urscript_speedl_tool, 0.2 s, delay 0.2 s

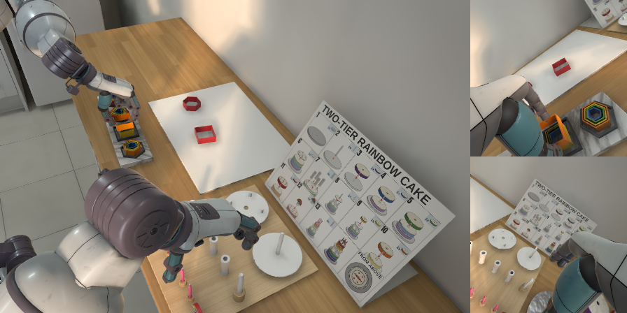R -13 585 352, 0 100 0, 84 0 54, 119, tips 21 -14 152, 30 130 154, 6 130 155. L -307 772 936, 2 100 0, -91 2 -41, 29, tips 21 -24 153, 22 -90 155, 8 -56 78. Base. Camera 1711, 4 70 71, 100 -6 0

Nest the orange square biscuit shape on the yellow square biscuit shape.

speedl(in_tool([0.000, 0.000, 0.000, 0.00, 0.00, 0.00]), a=5) # right
rq_move(0) # right
set_thumb([0.000, 0.000, 0.000]) # right
set_index([0.000, 0.000, 0.000]) # right
set_middle([0.000, 0.000, 0.000]) # right
speedl(in_tool([0.002, -0.002, 0.025, 0.00, 0.00, -0.07]), a=5) # left
rq_move(226) # left
set_thumb([0.000, 0.000, 0.000]) # left
set_index([0.000, 0.000, 0.000]) # left
set_middle([0.000, 0.000, 0.000]) # left
set_base([0.000, 0.000, 0.00])
